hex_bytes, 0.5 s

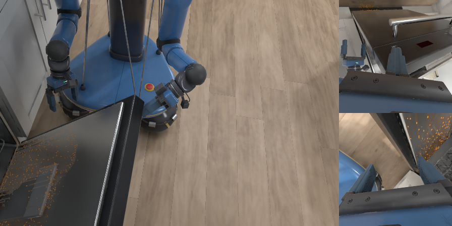R -281 1060 710, 2 94 -34, -66 -24 -71, 94. L 28 927 603, -75 50 -44, 20 -46 -86, 0. Camera 1491, 11 83 54, 99 -13 0

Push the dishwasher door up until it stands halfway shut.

8028008008008007FF000AB1AD269E7F57FB80D85E
